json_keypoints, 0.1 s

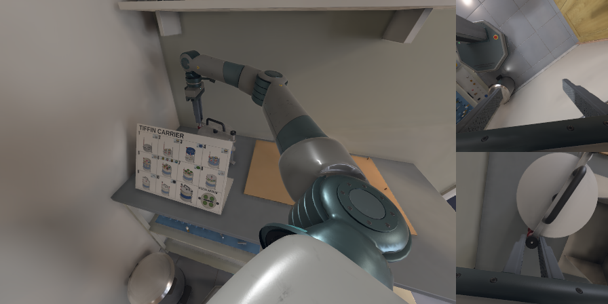R 715 -446 1068, 0 -1 -100, -58 82 0, 26. L 198 554 1193, 0 0 -100, 0 100 0, 128. Base. Head -45 41. Camera 113 -59 1459, 53 -53 -66, -70 -71 0
{"right": {"points": [715.3, -445.4, 1188.2, 728.5, -464.6, 1068.3, 702.1, -427.4, 1068.2]}, "left": {"points": [198.5, 554.3, 1313.3, 198.2, 628.1, 1193.3, 198.4, 480.1, 1193.4]}, "base": [0.0, 0.0, 0.000], "head": [-0.778, 0.722]}

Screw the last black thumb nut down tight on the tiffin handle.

{"right": {"points": [715.9, -445.7, 1188.3, 733.3, -471.1, 1068.5, 698.2, -421.7, 1068.2]}, "left": {"points": [198.8, 554.1, 1313.3, 198.6, 628.2, 1193.4, 198.7, 480.2, 1193.3]}, "base": [0.1, 0.2, 0.000]}
